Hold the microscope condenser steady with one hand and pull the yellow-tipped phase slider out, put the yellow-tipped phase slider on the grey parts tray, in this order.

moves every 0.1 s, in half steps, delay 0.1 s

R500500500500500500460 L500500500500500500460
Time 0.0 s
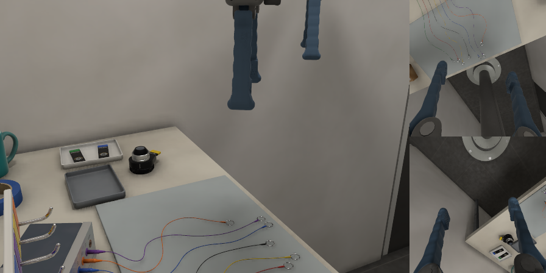C522 R556544476500600500482500402124e591497550 L515543398500600500518500598124e538489318

R490504501498506498460 L493504507502504502460
R476510501496514499460 L484510516503510504460
R458518504492526497500 L470518530507520505460
R440526504489536495460 L459524542509526507472
R430530506487542494460 L452528547511530509500
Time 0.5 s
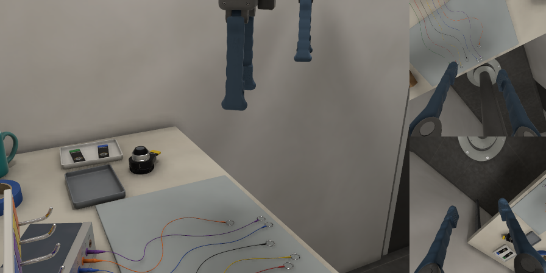C522 R552546476501600497473497404077e591499549 L512545401498600502525498597084e537491319

R424532505485546494470 L449530552511532509500
R424532505485546494500 L449530552512534511500
R424532505485546494500e488548486 L449530552512534511500
R424534505485546494500e487550482 L449530552512534511500
R424532505485548496500 L449532554512534511500
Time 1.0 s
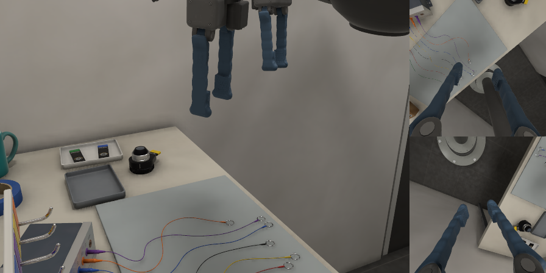C522 R535553477504599484441490420041e588509546 L500552412494599512549493587064e532501327

R424534505485548496500 L449532554512534511500
R424532505485548496500 L451532553512534511500
R424534505485546494500 L451532551512534511500
R424534505485546494500 L451532553512534511500
R424534505485546494500 L451532553514534510500
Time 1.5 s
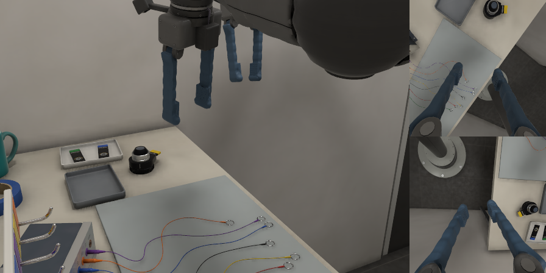C522 R520559478502597474419487443041e586516542 L491558422492598520568491573064e530508333

R424534503487546496500e483542468 L451532553514534510500
R424534503487546496500 L451532553512534512500
R424536503487548496500 L451532553512532512500
R424536503485548496500 L453534553512532512500
R423538501485548496500 L453536553512534511500
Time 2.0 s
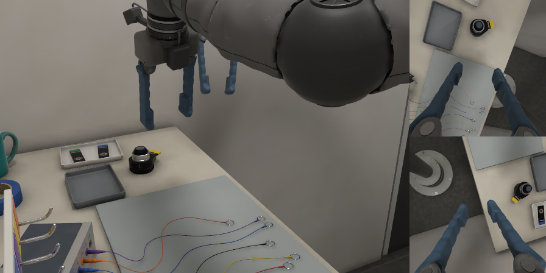C522 R504567479497593465404487475041e582523535 L480565433491595530584491554064e529517342

R423536501485546496500 L455536553512534511500
R423538501485546494500 L453536553512534511500
R425538500485546494500 L455536553514532510500
R425540498487548496500 L457538552514532510500
R427542496487548496500 L459540552512532511500
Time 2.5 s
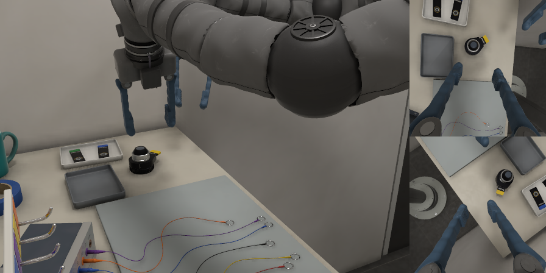C522 R489574479489589457401491509041e577528526 L471572444494591540595493531064e528524354

R427544496487548496500 L461542554512534511500
R432544493487546496500 L465540551512532511500
R440542492487542496500 L470540547512530511500
R454538488490534497500 L479536537509524509500
R468530488492526499500 L485530526507518507500
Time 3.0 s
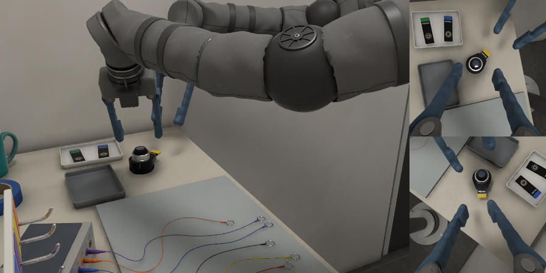C522 R475584478478586454409498540041e573532516 L464581454499588548600497507064e529528369

R481522491496518501500e499520480 L492520517503510506500
hold
hold
hold
L500500500
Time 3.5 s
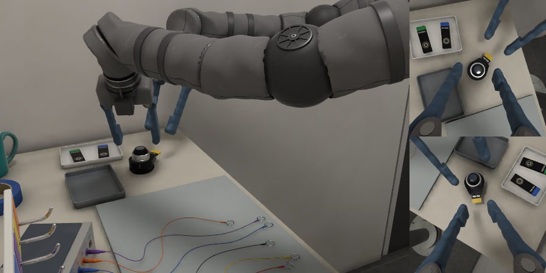C522 R472587476474585454413500549041e572534511 L462584457500587550600500501064e529528375

hold
R500502500 L500504502
R502512498 L501518506500502500500
R501522496500502500500 L502532512
R503530495 L502544518
R501530496 L503544520500502500500
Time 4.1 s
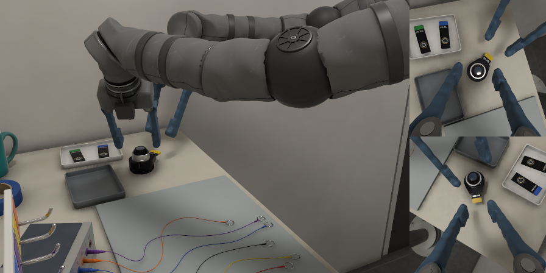C522 R472589476473585454413500550041e573535511 L462587458500587550600500500064e530529376

R501526496500502500500 L502538516
R499520496 L502526512
L501516506
hold
hold
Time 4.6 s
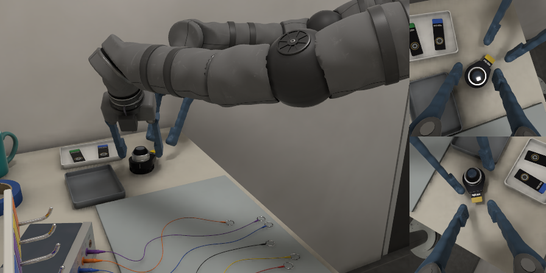C522 R472594475473585454414500551041e573538510 L463594461501587550600500499064e531531382

R500500500 L500500500500500500460
L500500500500500500460
L500500500500500500460
hold
L500498500500500500460
L500498500500500500490
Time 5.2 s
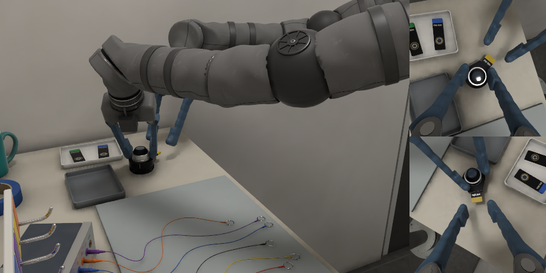C522 R472594475473585454414500551041e573538510 L463594461501587550600500499038e531531382

R500502498 L500498500500500500490
R494506487 L500498500500500500490
R487514478
R484520472
R484524474
R489524481
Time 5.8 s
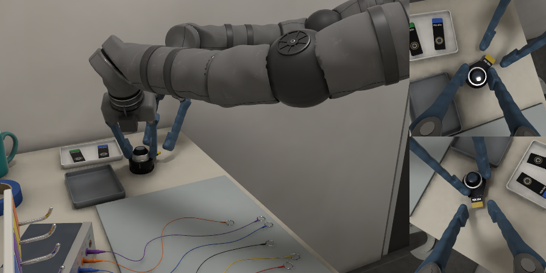C522 R470597471473585454414500551041e571536505 L463594461501587550600500499038e531531382

R492520487
hold
R498506498
hold
L500500500
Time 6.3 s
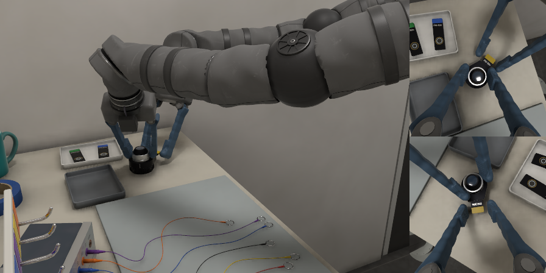C522 R469599470473585454414500551041e570536502 L463594461501587550600500499038e531531382

hold
R500500500500500500460
hold
hold
hold
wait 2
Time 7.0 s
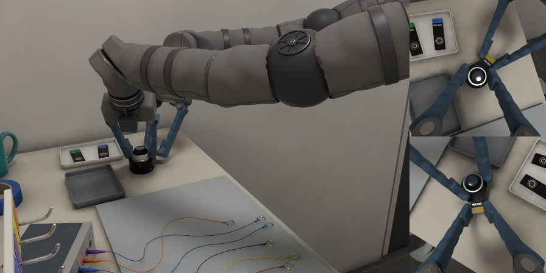C522 R469599470473585454414500551024e570536502 L463594461501587550600500499038e531531382

hold
R502500502
R503500506
R508500515
R513500524
R521500535
R526500543
R529500548
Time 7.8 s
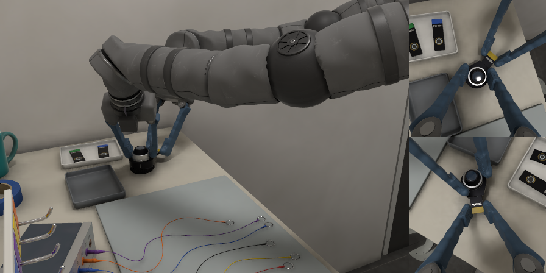C522 R470599473473585454414500551024e571537506 L463594462501587550600499499038e531531382

R529500548
R526500543
R521500531
R513486520e510506517
R508466511
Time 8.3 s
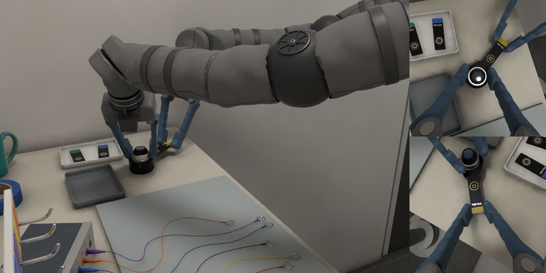C522 R476599482473585454414500551024e578541516 L463594461501587550600500499038e531531382

R503450504
R500446502
R500458500
hold
hold
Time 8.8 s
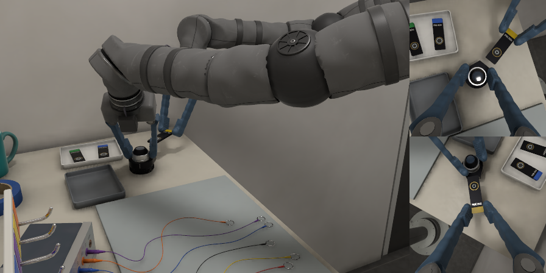C522 R477591483473585455414500551024e578540518 L463594461501587550600500499038e531531382

hold
hold
L500498500500500500538
hold
hold
hold
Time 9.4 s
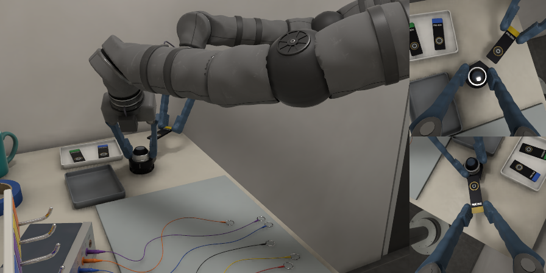C522 R477590483473585454414500551024e578539519 L463594461501587550600500499038e531531382

hold
hold
R499500496500498500500 L502498498502502500500
R504500487500492500500 L510484486504504499500
R507500475500482500500 L522470473508508501500
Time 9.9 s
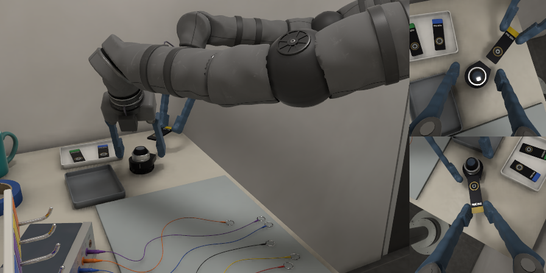C522 R477590483474585454413500550024e577539518 L463593461501586550600500498076e531531381

R511500460500472500500 L545462449510510501500
R513498448500464500500 L564468437512514498500
R512498442500462500500 L571482448512514498500
R510498442500462500500 L567496473512514496500
R505500449500466498500 L548506499
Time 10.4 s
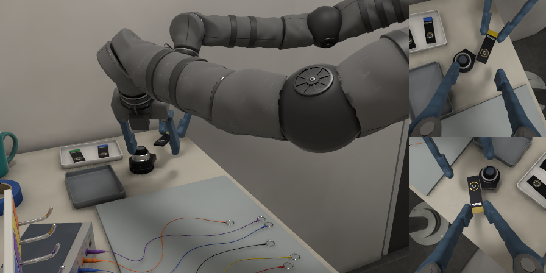C522 R479590473485585449404500528024e572534512 L474588451505582556600501491076e533539358

R502500459500470498500 L528510514506508497469
R500500470500478500500 L512508514
R501500480500486500500
hold
R499500494500496500500
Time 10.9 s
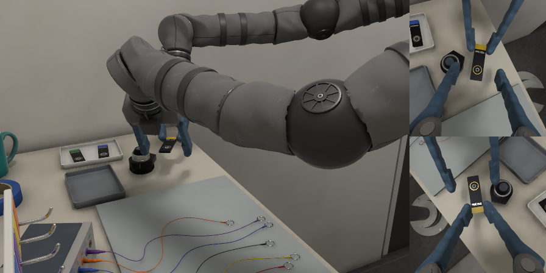C522 R479590466493585447401500513024e567528504 L478589453508581558599500487062e534541358

R500500500
hold
hold
R500500500
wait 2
L500500500500500500460
L500500500500500500460
L500500500500500500460
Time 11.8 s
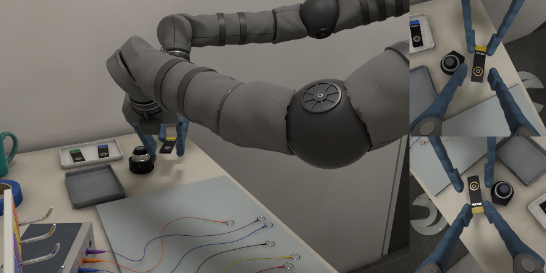C522 R479590466494585447401500512024e567528503 L478589453508581558599500487045e534541358

hold
L500500500500500500469
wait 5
R500500500500500500540
R500500500500500500540
R500500500500500500540
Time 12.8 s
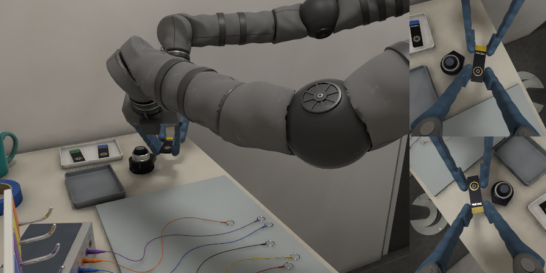C522 R479590466494585447401500512024e567528503 L478589453508581558599500487023e534541358

R500500500500500500540
R500500500500500500527
hold
hold
hold
